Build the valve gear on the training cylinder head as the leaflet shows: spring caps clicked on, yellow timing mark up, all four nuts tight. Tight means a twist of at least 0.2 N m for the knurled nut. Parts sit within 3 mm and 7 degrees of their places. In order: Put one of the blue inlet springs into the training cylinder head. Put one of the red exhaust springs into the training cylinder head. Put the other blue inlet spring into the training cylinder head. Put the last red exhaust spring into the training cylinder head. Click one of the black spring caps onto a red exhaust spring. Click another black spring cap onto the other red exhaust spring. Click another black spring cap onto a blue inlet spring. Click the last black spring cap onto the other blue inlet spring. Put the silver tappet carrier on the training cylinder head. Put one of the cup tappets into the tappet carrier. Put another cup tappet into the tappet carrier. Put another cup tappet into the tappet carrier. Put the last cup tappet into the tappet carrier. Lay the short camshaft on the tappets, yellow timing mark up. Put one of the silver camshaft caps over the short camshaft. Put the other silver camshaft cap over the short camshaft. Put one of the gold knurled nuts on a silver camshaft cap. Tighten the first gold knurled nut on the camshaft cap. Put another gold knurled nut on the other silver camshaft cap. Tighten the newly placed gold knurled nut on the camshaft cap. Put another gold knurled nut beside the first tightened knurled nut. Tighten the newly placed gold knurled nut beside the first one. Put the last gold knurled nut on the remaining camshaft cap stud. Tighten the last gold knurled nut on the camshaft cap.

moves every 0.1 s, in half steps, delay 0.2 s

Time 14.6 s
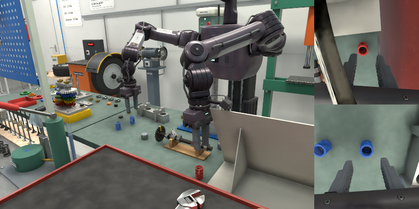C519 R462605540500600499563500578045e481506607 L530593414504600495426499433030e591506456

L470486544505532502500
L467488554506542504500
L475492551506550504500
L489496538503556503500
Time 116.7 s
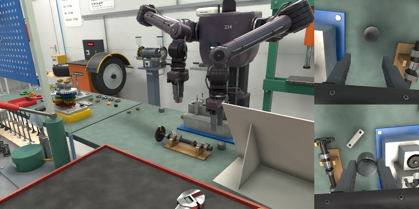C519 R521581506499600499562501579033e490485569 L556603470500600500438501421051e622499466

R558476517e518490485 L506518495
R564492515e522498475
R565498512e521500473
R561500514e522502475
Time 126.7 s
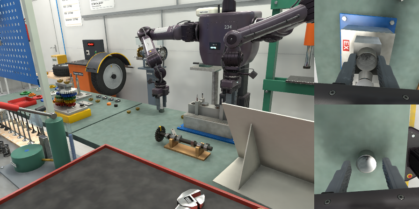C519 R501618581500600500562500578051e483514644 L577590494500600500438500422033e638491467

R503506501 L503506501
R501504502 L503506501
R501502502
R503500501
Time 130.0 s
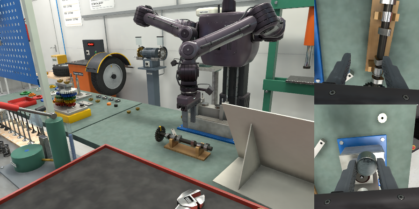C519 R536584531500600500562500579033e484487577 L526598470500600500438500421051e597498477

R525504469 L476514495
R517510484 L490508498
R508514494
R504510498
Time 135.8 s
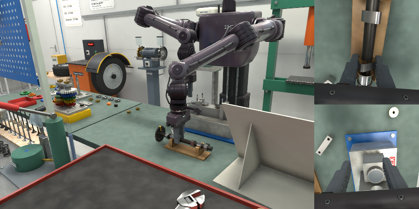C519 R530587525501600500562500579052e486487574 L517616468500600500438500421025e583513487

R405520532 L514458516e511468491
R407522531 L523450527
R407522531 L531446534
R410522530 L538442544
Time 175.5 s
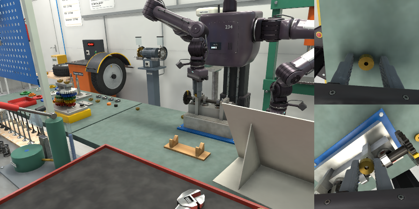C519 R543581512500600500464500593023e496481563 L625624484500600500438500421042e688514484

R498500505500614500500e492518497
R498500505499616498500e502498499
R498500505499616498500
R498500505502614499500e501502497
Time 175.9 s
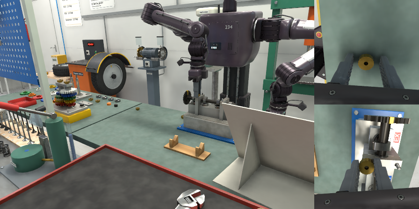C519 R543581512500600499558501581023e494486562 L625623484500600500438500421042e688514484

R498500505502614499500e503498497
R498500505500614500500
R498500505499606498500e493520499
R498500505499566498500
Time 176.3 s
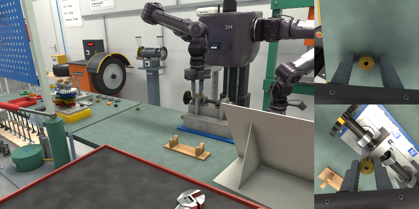C519 R543581512500600499600501508023e495485562 L625624484500600500438500421042e688514484

R498500505500524500500
hold
hold
R498500505500500500515
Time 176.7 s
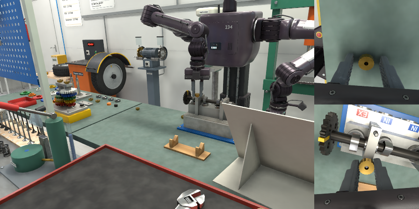C519 R543581512499600499595500468023e494488562 L625624484500600500438500421042e688514484

R498500505500500500510
hold
R498500505500492500500
R498500505500452500500
R500498504500408500500
R502498504500390500500e513474499
R501498502500388500500
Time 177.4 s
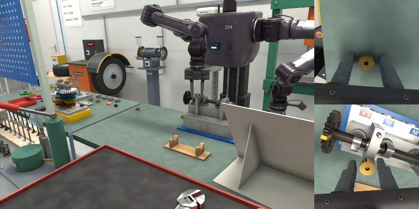C519 R543581513500600500599500483033e494487563 L625623484500600500438500421042e688514484

R501498502500386500500
R499500503500386500500e515474500
R500498504498386501500
R499498503498386501500
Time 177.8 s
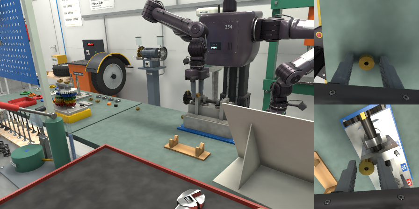C519 R543581513500600500577500563033e496482563 L625624484500600500438500421042e688514484

R499498503500386500500e520472500
R499498503500386500500
R499498503498386501500
R500500504498386501500e523474498
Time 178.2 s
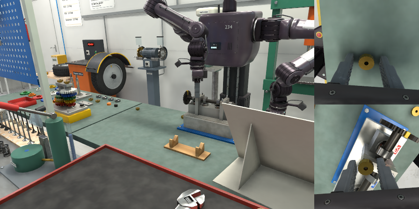C519 R543581513500600500501500600033e499476563 L625624484500600500438500421042e688514484

R500500504498388501500
R500498504500388500500
R499498503500386500500e529474500
R498498501498386501500
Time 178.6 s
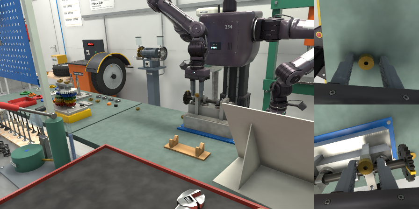C519 R543581513500600500432500573033e504470563 L625623484500600500438500421042e688514484

R501498502498386501500
R502498504500388500500e532474499
R500498504500386500500
R499498503500386500500
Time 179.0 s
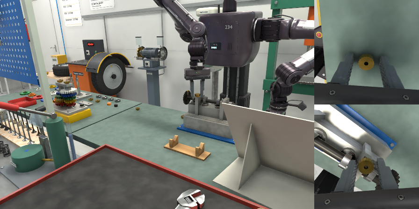C519 R543581513500600500400500495033e510464564 L625624484500600500438500421042e688514484

R499500503500386500500
R499500503498386501500e515492500
R500498504498388501500e497504499
R500498504500388500500e497504499
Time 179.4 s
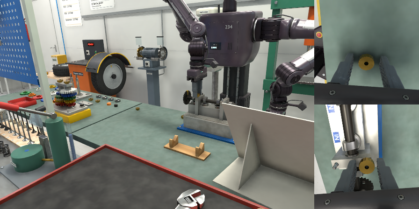C519 R543581513500600500439500421033e517459564 L625624484500600500438500421042e688514484

R499500503500386500500e503502497
R499500503500394500500
R499498503500434500500
hold
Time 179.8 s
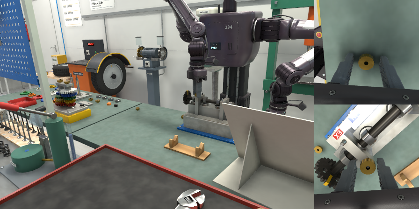C519 R543581513500600500521500402033e517459564 L625624484500600500438500421042e688514484

hold
hold
R499500503500500500467
hold
hold
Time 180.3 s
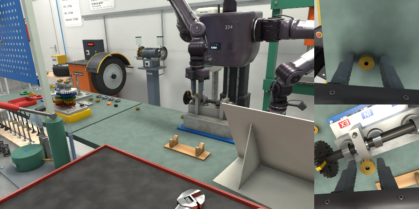C519 R543581513500600500558500418033e519457564 L625623484500600500438500421042e688514484

hold
hold
hold
R498498505500508500500
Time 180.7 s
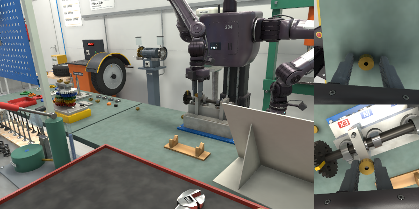C519 R543581512500600500558500419023e519458564 L625624484500600500438500421042e688514484

R498498505500548500500
R498498505500592500500
R498498505500612500500
R498498505500614500500
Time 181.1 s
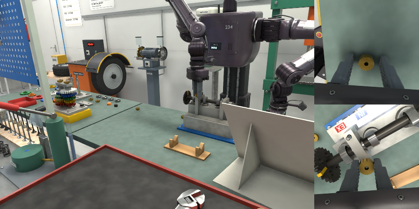C519 R543581512500600500536500407023e517458564 L625624484500600500438500421042e688514484

R498498505500614500500
R498498505500616500500e473526495
R498498505499616498500
R498498505499616498500
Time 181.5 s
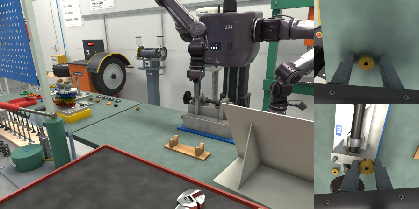C519 R543581512500600500462499407023e510464564 L625624484500600500438500421042e688514484

R498498505499614498500e478528495
R498498505502614499500
R498498505502616499500
R498498505499616498500e480530496
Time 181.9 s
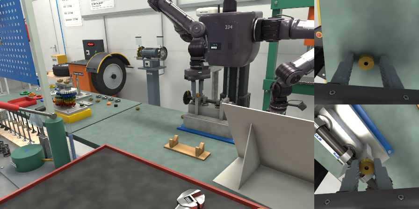C519 R543581512500600499405499469023e504470563 L625624484500600500438500421042e688514484

R498498505499616498500
R498498505499614498500
R498498505501614497500e486528498
R498500505501614497500
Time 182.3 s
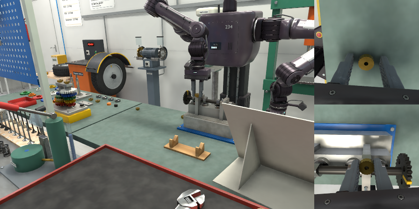C519 R543581512499600499422500562023e499476563 L625624484500600500438500421042e688514484

R498500505500616500500
R498500505500616500500e487530495
R498500505499614498500
R498500505499614498500e495516498
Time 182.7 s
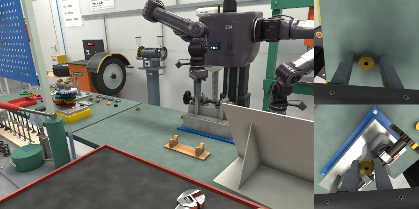C519 R543581512500600500486500599023e496482563 L625624484500600500438500421042e688514484

R498500505500616500500e503500497
R498500505502616499500e501502497
R498500505502614499500e501500497
R498500505500614500500e501502497
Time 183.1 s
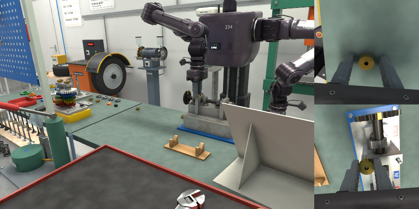C519 R543581512500600499574501567023e494485563 L625623484500600500438500421042e688514484

R498500505499614498500
R498500505499606498500e493520499
R498500505501568497500
hold
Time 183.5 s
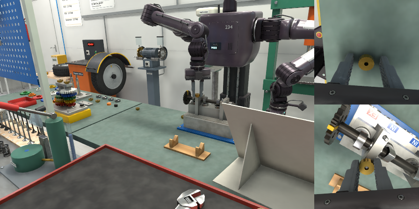C519 R543581512500600499599500488023e494487562 L625624484500600500438500421042e688514484

R498500505500504500500
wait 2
R498500505500500500515
R498500505500498500510
R498500505500500500500
R498500505500492500500
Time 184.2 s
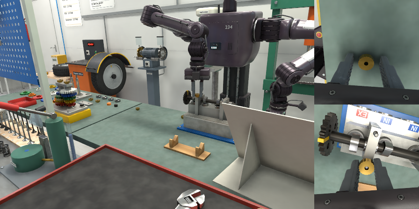C519 R543581512500600500595500468023e493488562 L625624484500600500438500421042e688514484

R498500505500452500500
R499498503500410500500
R501498502500390500500e513474499
R501498502498386501500
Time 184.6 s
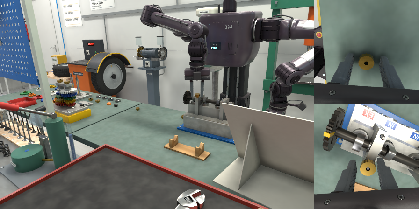C519 R543581513500600500600500493033e493488563 L625623484500600500438500421042e688514484

R502498504498386501500
R500498504500386500500e517472499
R499498503500386500500
R499498503498386501500
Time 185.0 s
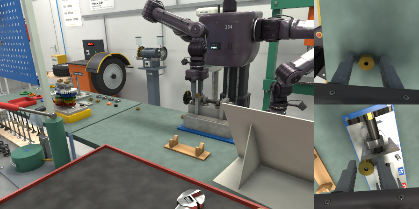C519 R543581513500600500570500571033e496483563 L625624484500600500438500421042e688514484

R501500502498388501500e520474500
R499500503501386502500
R500498504500386500500
R502498504500386500500e521470502
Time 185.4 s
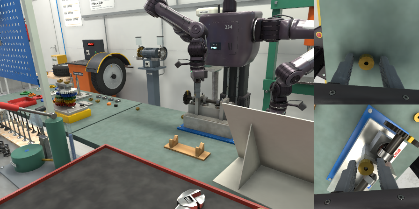C519 R543581513500600500491500600033e499476563 L625624484500600500438500421042e688514484

R499498503498386501500
R499498503498386501500
R500500504500388500500e526474499
R499498503500388500500
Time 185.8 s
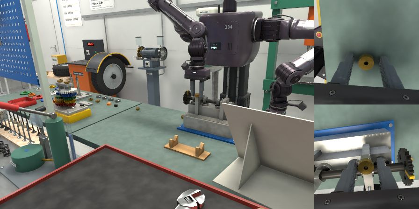C519 R543581513500600500418500557033e504470563 L625623484500600500438500421042e688514484

R499498503498386501500
R499498503498386501500e531474501
R500498504500386500500
R500498504500386500500
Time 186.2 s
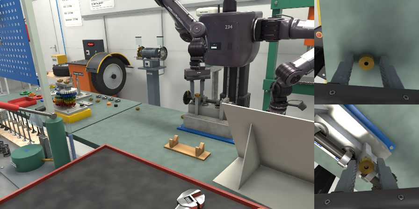C519 R543581513500600499403500474033e510464564 L625624484500600500438500421042e688514484

R502500504500386500500e521490497
R499500503500388500500
R499500503500386500500e505500498
R499498503498386501500e499502498
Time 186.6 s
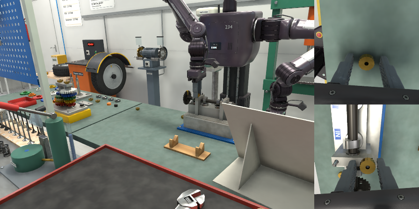C519 R543581513500600500458500409033e516459564 L625624484500600500438500421042e688514484

R499498503500386500500e501502497
R499498503500394500500
R501500502500436500500
R502498504500478500500
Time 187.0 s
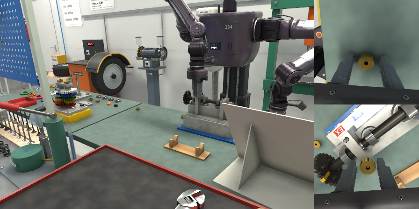C519 R543581513500600500532500405033e517459564 L625623484500600500438500421042e688514484

hold
hold
R497500503500502500467
hold
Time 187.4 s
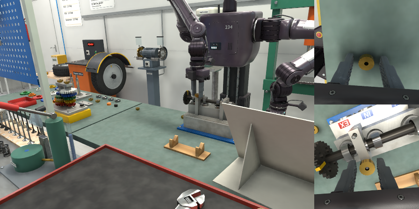C519 R543581513500600500558500419033e519458564 L625624484500600500438500421042e688514484

hold
hold
hold
hold
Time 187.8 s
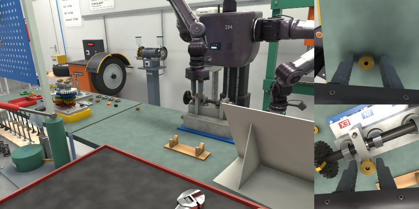C519 R543581513500600500558500418031e519458564 L625623484500600500438500421042e688514484

R498498505500508500500
R498498505500548500500
R498498505500590500500
R498498505500610500500
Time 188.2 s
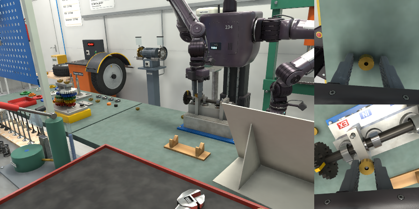C519 R543581512500600500551500414023e519458564 L625624484500600500438500421042e688514484

R498498505500616500500
R498498505500616500500e472526495
R498498505500614500500
R498498505500616500500
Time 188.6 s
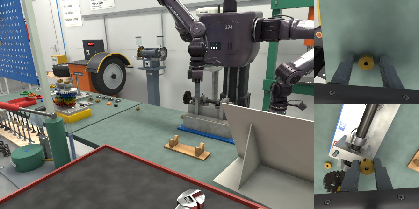C519 R543581512500600500472499404023e511463564 L625624484500600500438500421042e688514484

R498498505499616498500e473528495
R498498505499616498500
R498498505499616498500
R499498507502616499500
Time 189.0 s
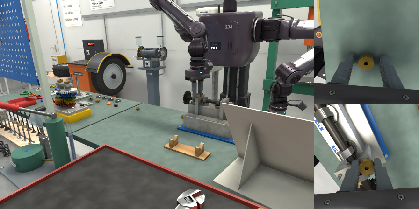C519 R543581512500600499409499459023e505468563 L625623484500600500438500421042e688514484

R499498507501616497500e483528497
R499498507501614497500
R499498507500614500500
R498498505501616497500
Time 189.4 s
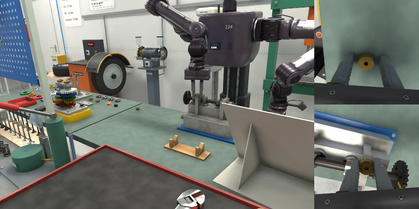C519 R543581512500600499410500544023e500475563 L625624484500600500438500421042e688514484

R498498505501616497500e488526497
R498498505500616500500
R498498505500616500500
R498498505500614500500e489526496
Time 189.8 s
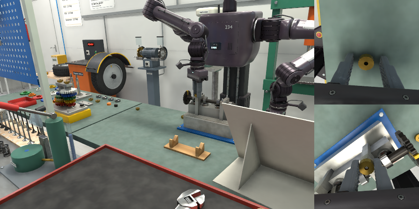C519 R543581512500600500475500597023e497481563 L625624484500600500438500421042e688514484

R498498505500614500500e494518496
R498498505499616498500e500500500
R498498505499616498500
R498498505500614500500e501502497
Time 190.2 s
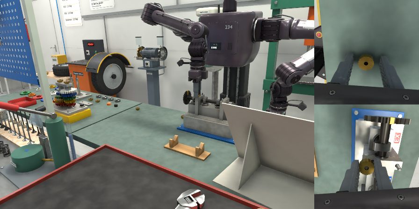C519 R543581512500600500549501587023e494486562 L625623484500600500438500421042e688514484

R498498505502616499500e503500497
R498498505501616497500
R498498505499608498500e493518499
R498498505499566498500
